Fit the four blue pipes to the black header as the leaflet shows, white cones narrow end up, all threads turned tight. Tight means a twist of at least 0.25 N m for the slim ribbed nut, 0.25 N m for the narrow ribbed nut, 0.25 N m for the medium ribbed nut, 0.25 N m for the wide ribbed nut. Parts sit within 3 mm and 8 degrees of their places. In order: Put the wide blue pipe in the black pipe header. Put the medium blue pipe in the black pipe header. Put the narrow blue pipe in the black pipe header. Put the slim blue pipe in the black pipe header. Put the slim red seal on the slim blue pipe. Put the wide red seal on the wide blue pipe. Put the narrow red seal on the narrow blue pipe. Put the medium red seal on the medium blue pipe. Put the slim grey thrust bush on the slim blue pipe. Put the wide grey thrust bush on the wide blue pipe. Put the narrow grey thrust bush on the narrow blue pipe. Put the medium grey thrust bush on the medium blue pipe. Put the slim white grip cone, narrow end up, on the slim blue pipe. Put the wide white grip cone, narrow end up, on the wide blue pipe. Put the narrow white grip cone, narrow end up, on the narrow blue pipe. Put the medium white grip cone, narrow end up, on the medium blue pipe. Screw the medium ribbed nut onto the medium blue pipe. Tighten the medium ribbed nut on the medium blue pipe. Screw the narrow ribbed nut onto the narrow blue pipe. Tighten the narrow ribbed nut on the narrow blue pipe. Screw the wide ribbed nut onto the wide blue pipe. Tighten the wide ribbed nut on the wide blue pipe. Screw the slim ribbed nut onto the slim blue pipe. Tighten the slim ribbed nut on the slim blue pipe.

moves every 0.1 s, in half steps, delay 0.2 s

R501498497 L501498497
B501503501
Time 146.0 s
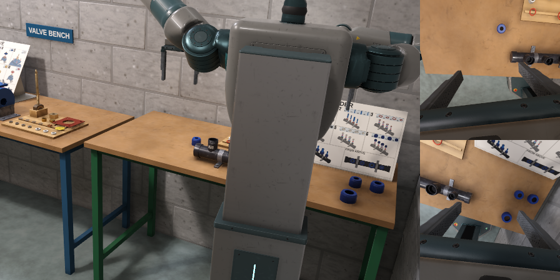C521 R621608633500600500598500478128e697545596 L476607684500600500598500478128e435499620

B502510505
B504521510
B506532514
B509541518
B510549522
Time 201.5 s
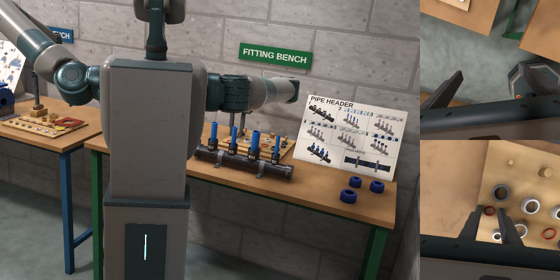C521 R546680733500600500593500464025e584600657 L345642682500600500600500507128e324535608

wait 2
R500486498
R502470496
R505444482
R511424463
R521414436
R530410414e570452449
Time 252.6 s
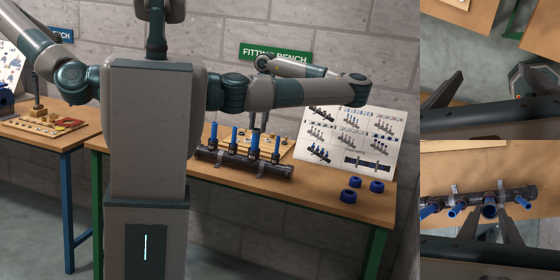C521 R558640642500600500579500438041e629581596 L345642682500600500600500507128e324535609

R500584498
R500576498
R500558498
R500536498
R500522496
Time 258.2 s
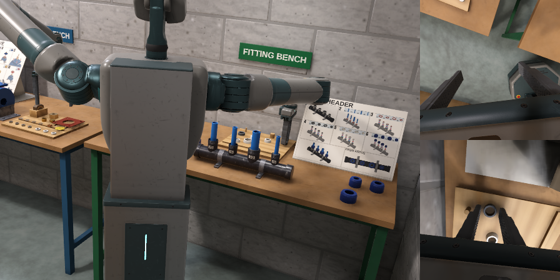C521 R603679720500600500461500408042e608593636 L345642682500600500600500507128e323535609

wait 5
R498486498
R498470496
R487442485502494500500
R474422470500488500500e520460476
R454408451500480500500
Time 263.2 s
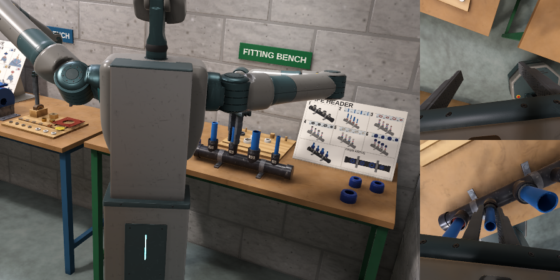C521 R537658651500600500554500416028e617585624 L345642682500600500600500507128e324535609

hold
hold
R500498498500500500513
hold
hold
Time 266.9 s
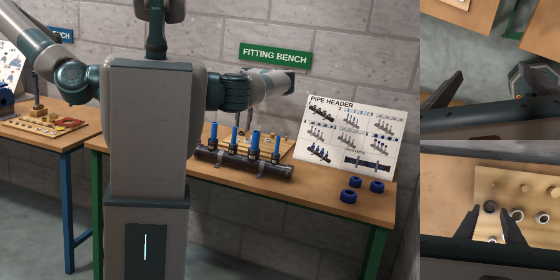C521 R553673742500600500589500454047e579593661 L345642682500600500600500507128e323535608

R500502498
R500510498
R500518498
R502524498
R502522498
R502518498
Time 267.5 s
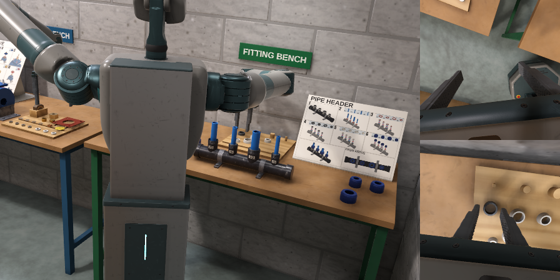C521 R553675742500600500589500454047e579594661 L345642682500600500600500507128e323535609

R500510498
hold
hold
R500500498500500500460
R500500498500500500460
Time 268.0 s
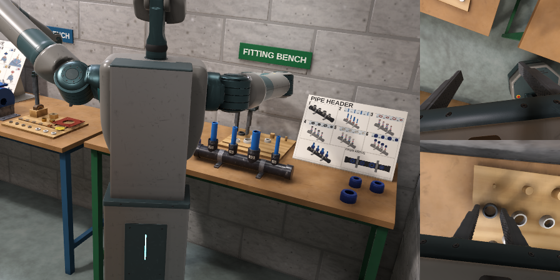C521 R553678742500600500589500454047e578595661 L345642682500600500600500507128e323535609

R500498498500500500464
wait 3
R500488496
R500472494
R495446484
R488424471
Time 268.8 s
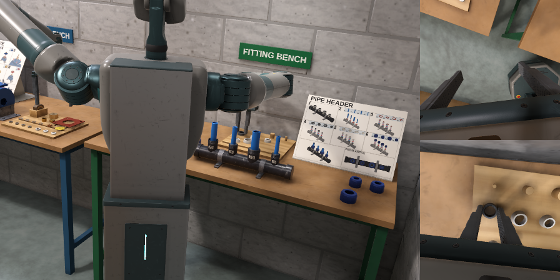C521 R553678742500600500589500454033e578595661 L345642682500600500600500507128e323535609

R478410446
R468406424
R459412407e555450462 Le503502508
R454418397
R452424389
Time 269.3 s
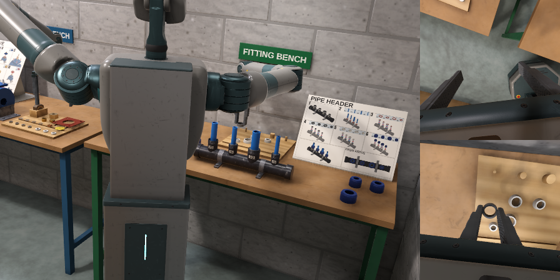C521 R549663734500600501589500454033e586588657 L345642682500600500600500507128e323535609

R449428387
R449434384
R447438384
R447442380
R445444380
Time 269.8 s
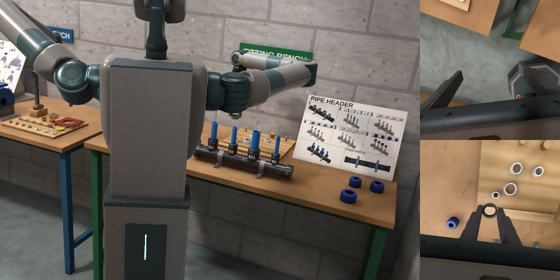C521 R539647710500600501589500454033e598579648 L345642682500600500600500507128e323535609

R447448378e513472483
R445452378e511470485
R444456376
R444462376
R445470378
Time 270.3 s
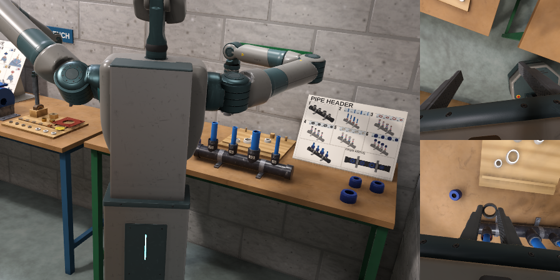C521 R529638689500600501589500454033e601575644 L345642682500600500600500507128e323535609

R447478382
R452492395
R461506413e489492511
R473516440
R485520465
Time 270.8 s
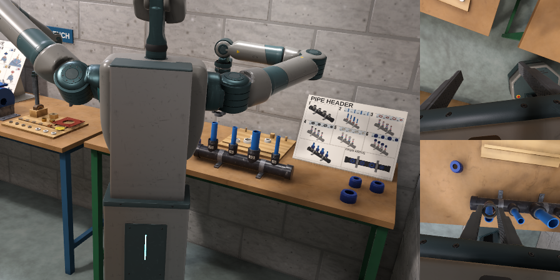C521 R519633666500600501589500454033e601571643 L345642682500600500600500507128e323535609

R493516483
hold
hold
hold
hold
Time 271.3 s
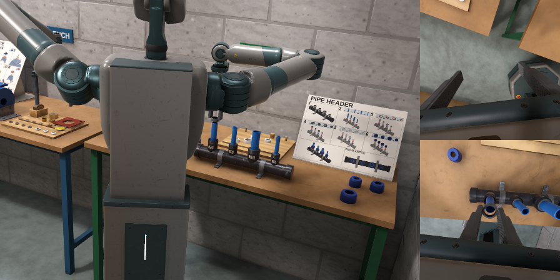C521 R516636660500600500589500454033e600571644 L345642682500600500600500507128e323535609

R502502498
R502506500
R502512500
R502514498
R502518498
R502524498
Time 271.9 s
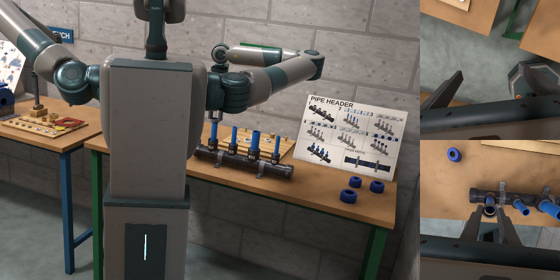C521 R516638661500600500589500454033e600572645 L345642682500600500600500507128e323535609

R502538498
R502554498
R502574498
R500584498e498544506
R500576498
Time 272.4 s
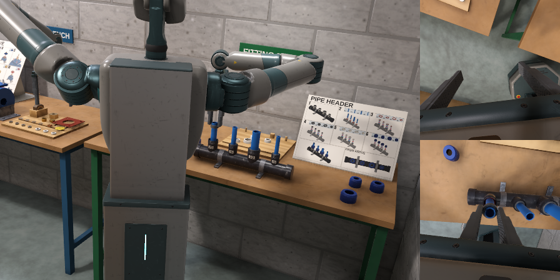C521 R517645660500600500589500454033e600575645 L345642682500600500600500507128e323535609

R500558498
R500536498
R502522498
hold
hold
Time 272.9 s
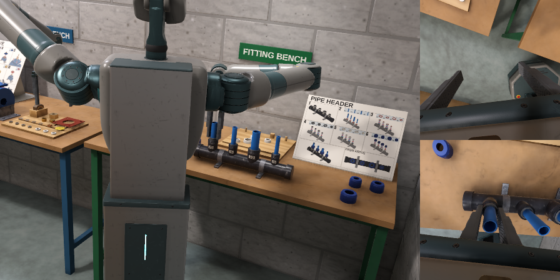C521 R516658660500600500589500454033e600582646 L345642682500600500600500507128e323535609

R500502498
hold
hold
hold
R502498498500500500513
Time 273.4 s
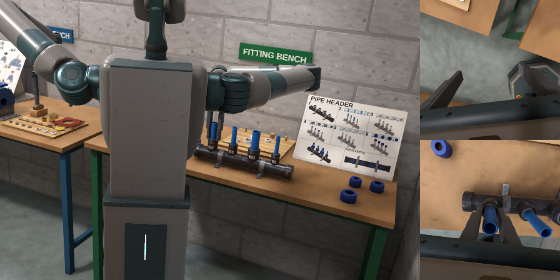C521 R516659660500600500589500454033e600583646 L345642682500600500600500507128e323535609

hold
hold
hold
R500492498
R500480498
R504468506500502500500
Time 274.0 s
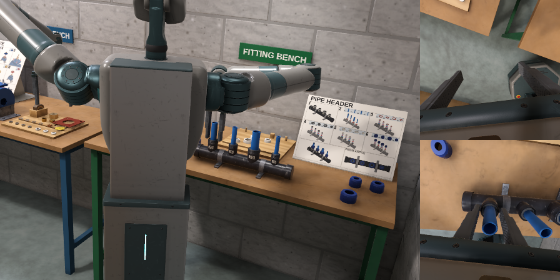C521 R517659660500600500589500454046e600583646 L345642682500600500600500507128e323535609

R511458519500504500500
R525462544500508500500
R541478571500512500500
R555500594500514500496
R562518610500516500500e511508489
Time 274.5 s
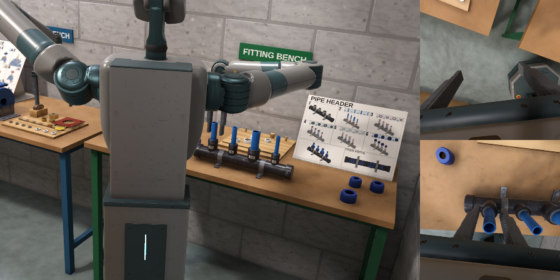C521 R518653665500600500588500452046e601581645 L345642682500600500600500507128e323535609

R565532615502518500500e508512493
R567542615502518500500
R567550613502520500500
R567552613502520500500
R563554612502520500500
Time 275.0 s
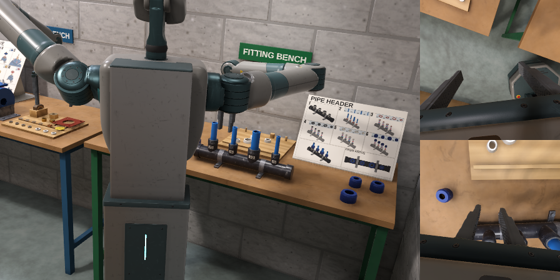C521 R530658687500600499581500442042e603582642 L345642682500600500600500507128e323535609

R562556610502518498500
R556554600502516498500
R549548587504516498500
R537538565504514500500
R526526546504512500500e481508517
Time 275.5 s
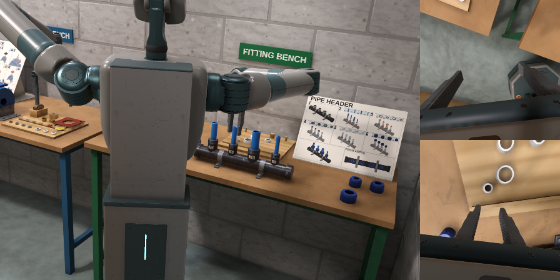C521 R542668709500600499573499432042e600588646 L345642682500600500600500507128e323535608

R516516527502510500500
R509506513
hold
hold
hold
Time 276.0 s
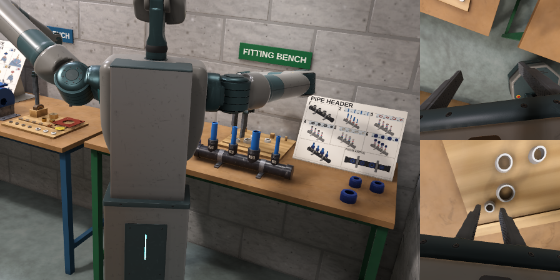C521 R547673717500600499568500427042e596590649 L345642682500600500600500507128e323535608

hold
R500508498
R500520498
R500530498
R500532498
R500526498
R500520498
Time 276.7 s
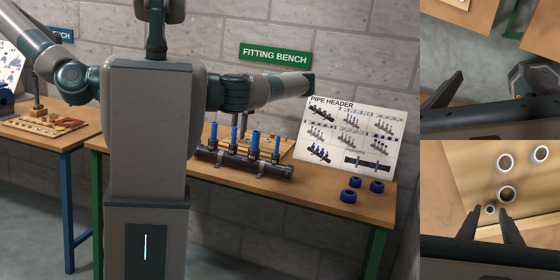C521 R547676717500600500568500427042e596591649 L345642682500600500600500507128e323535608

hold
R500506498
hold
R500500498500500500460
R500498498500500500460
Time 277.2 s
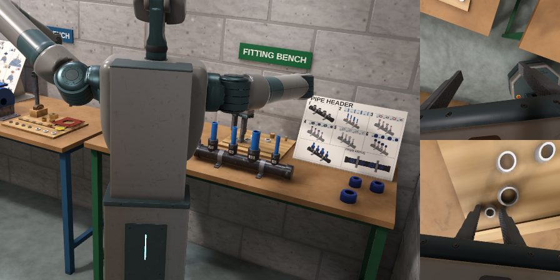C521 R546680717500600500568500427042e596593649 L345642682500600500600500507128e323535608

R500498498500500500460
hold
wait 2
R502484498
R502466494
R506438479
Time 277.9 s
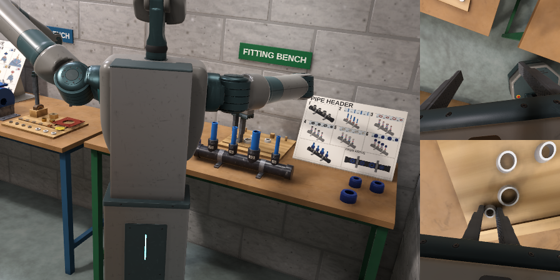C521 R546680717500600500568500427028e596593649 L345642682500600500600500507128e323535608

R513416461
R525404432
R533402409
R540408391
R543412382
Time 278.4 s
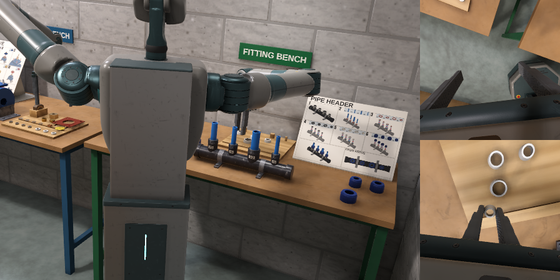C521 R549667710500600500568500427028e601588645 L345642682500600500600500507128e323535608

R545420376e567468407
R544426372
R546432368
R546438366
R548442364
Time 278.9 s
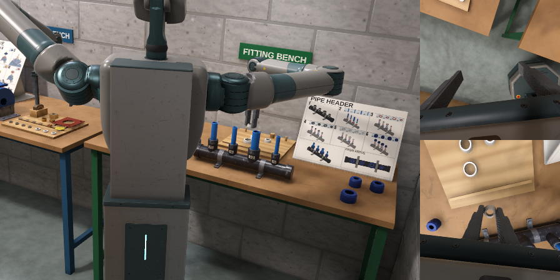C521 R558650687500600501568501427028e615581627 L345642682500600500600500507128e323535609

R548444364
R550450362
R550454362
R550462362
R548472364
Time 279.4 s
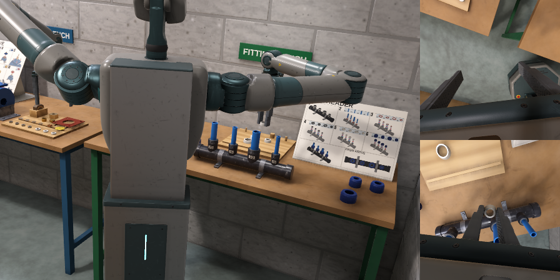C521 R568639661500600501568501427028e627581603 L345642682500600500600500507128e323535609

R543486378
R536502395
R525514428e504522423
R515520457 Le504498504
R506516479
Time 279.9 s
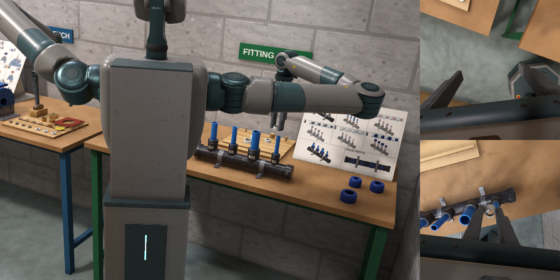C521 R577636636500600500568501427028e632585572 L345642682500600500600500507128e324535609

hold
hold
hold
hold
R500502498
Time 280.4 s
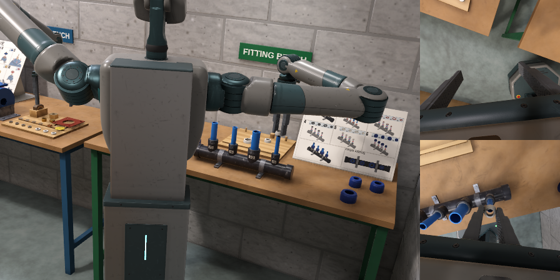C521 R578638633500600500568500427028e632586569 L345642682500600500600500507128e324535609

R500506498
R500512498e500508502 Le500502504
R500514498
R500518498
R500522498
R500536498
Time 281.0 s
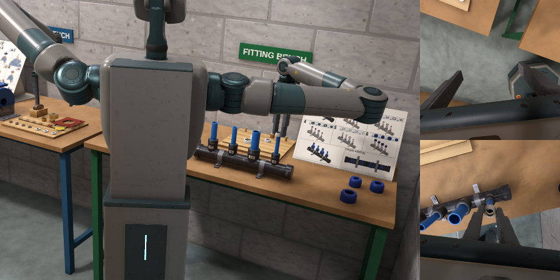C521 R578640633500600500568500427028e632587569 L345642682500600500600500507128e324535609

R500552498
R500566498502500500500
R500570498
R500562498
R498550498
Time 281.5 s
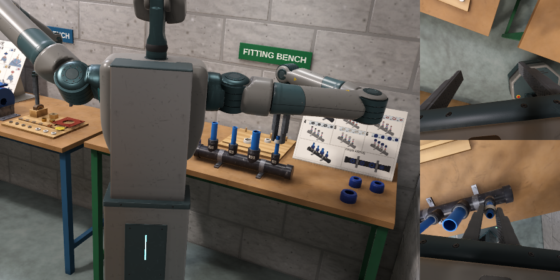C521 R578648633500600500568500427028e632587568 L345642682500600500600500507128e324535609

R498534498
R498520498
R500510498
hold
hold
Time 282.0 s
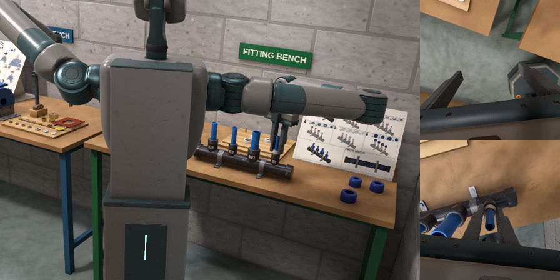C521 R578658633500600500568500427028e632587567 L345642682500600500600500507128e324535609

hold
R500502498500500500513
hold
hold
R500498498
